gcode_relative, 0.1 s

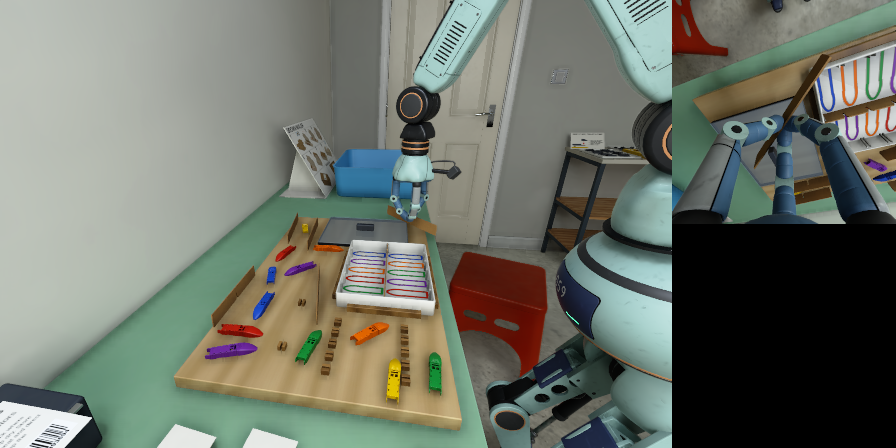R 369 -143 901, 0 -1 -100, 72 70 0, 0, tips 0 -8 145, 5 3 146, -5 4 145. Base. Camera 378 592 1181, 21 -90 -39, -97 -22 -2

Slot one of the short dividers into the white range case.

G91 G1 X6.9 Y15.0 Z0.0 A0.0 B-0.1 C8.6 S34.2
